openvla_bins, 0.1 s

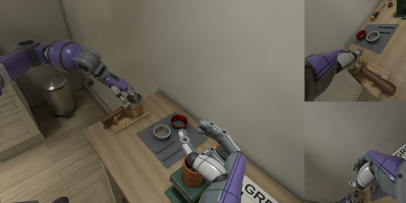R 76 56 352, -46 -59 66, 87 -18 45, 30, tips 15 24 124, 24 69 125, 6 70 125, -10 40 66. L -146 1 834, -12 74 66, -97 6 -24, 24, tips 69 -87 86, 31 -123 113, 5 -130 121, -20 -124 115. Base. Camera 646, -1 -75 -66

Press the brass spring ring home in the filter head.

128 128 128 128 128 128 80 128 128 128 128 128 128 128 128 128 128 128 128 128 127 127 128 128 128 65 128 128 128 128 127 128 128 128 128 128 128 128 128 128 128
